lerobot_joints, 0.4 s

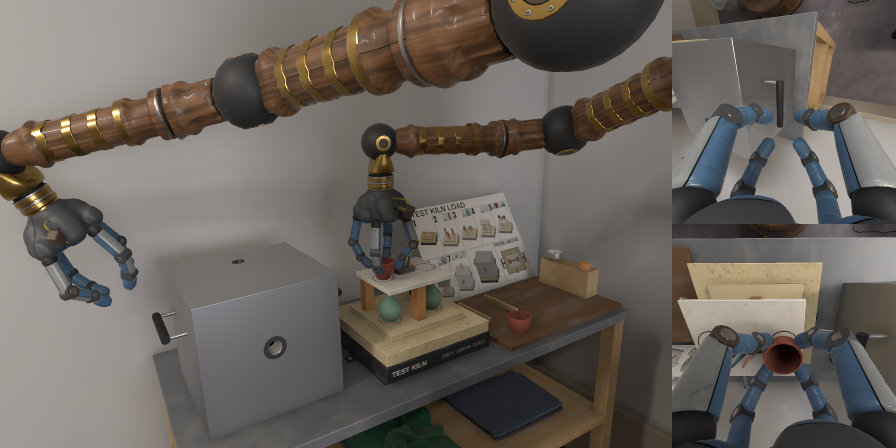R joints 19 68 -87 89 67 -92 25, 681 35 229, 1 0 -100, 73 69 0, 48, tips 0 -35 178, 33 0 178, 0 33 178, -34 0 178. L joints 12 84 98 53 -78 -105 -110, 718 603 299, 0 -46 -89, -71 63 -32, 47, tips 0 34 179, 34 0 178, 0 -34 178, -34 0 178. Torso joints 482. Base. Camera -170 613 600, 85 -46 -26, -49 -87 -5
{"right_j1.pos": 19.1, "right_j2.pos": 68.0, "right_j3.pos": -87.0, "right_j4.pos": 88.8, "right_j5.pos": 67.3, "right_j6.pos": -92.1, "right_j7.pos": 25.3, "right_grip.pos": 24, "right_thumb_x.pos": 0.0, "right_thumb_y.pos": -34.7, "right_thumb_z.pos": 178.0, "right_index_x.pos": 33.4, "right_index_y.pos": 0.2, "right_index_z.pos": 177.7, "right_middle_x.pos": 0.2, "right_middle_y.pos": 32.7, "right_middle_z.pos": 177.9, "right_ring_x.pos": -34.0, "right_ring_y.pos": -0.1, "right_ring_z.pos": 177.5, "left_j1.pos": 12.4, "left_j2.pos": 83.9, "left_j3.pos": 97.7, "left_j4.pos": 52.7, "left_j5.pos": -78.3, "left_j6.pos": -104.7, "left_j7.pos": -109.8, "left_grip.pos": 24, "left_thumb_x.pos": 0.0, "left_thumb_y.pos": 33.5, "left_thumb_z.pos": 178.8, "left_index_x.pos": 33.5, "left_index_y.pos": 0.0, "left_index_z.pos": 178.4, "left_middle_x.pos": 0.0, "left_middle_y.pos": -33.5, "left_middle_z.pos": 178.4, "left_ring_x.pos": -33.5, "left_ring_y.pos": 0.0, "left_ring_z.pos": 178.4, "t1.pos": 481.8, "forward.pos": 0.0, "left.pos": 0.0, "turn_left.pos": 0.0}

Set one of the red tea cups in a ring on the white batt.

{"right_j1.pos": 19.2, "right_j2.pos": 68.0, "right_j3.pos": -87.1, "right_j4.pos": 88.9, "right_j5.pos": 67.3, "right_j6.pos": -92.0, "right_j7.pos": 25.3, "right_grip.pos": 28, "right_thumb_x.pos": 0.0, "right_thumb_y.pos": -39.0, "right_thumb_z.pos": 178.0, "right_index_x.pos": 37.8, "right_index_y.pos": 0.2, "right_index_z.pos": 177.8, "right_middle_x.pos": 0.2, "right_middle_y.pos": 36.3, "right_middle_z.pos": 178.1, "right_ring_x.pos": -38.3, "right_ring_y.pos": 0.0, "right_ring_z.pos": 178.1, "left_j1.pos": 12.4, "left_j2.pos": 83.9, "left_j3.pos": 97.7, "left_j4.pos": 52.7, "left_j5.pos": -78.3, "left_j6.pos": -104.7, "left_j7.pos": -109.8, "left_grip.pos": 25, "left_thumb_x.pos": 0.0, "left_thumb_y.pos": 33.5, "left_thumb_z.pos": 178.8, "left_index_x.pos": 33.7, "left_index_y.pos": 0.0, "left_index_z.pos": 178.4, "left_middle_x.pos": 0.0, "left_middle_y.pos": -33.7, "left_middle_z.pos": 178.4, "left_ring_x.pos": -33.7, "left_ring_y.pos": 0.0, "left_ring_z.pos": 178.4, "t1.pos": 481.8, "forward.pos": -0.1, "left.pos": 0.0, "turn_left.pos": 0.0}
